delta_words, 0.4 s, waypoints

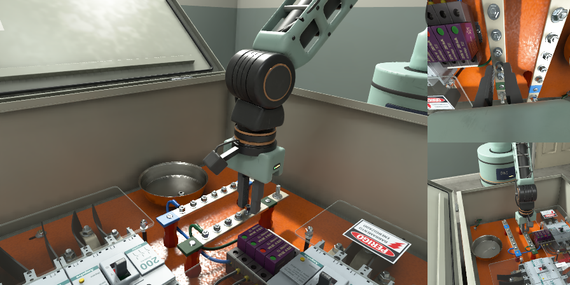R 67 308 421, 0 100 0, -73 0 69, 15. Camera 1005, 1 39 92, 100 -2 0

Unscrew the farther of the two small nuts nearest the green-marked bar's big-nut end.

R left 1 cw 57
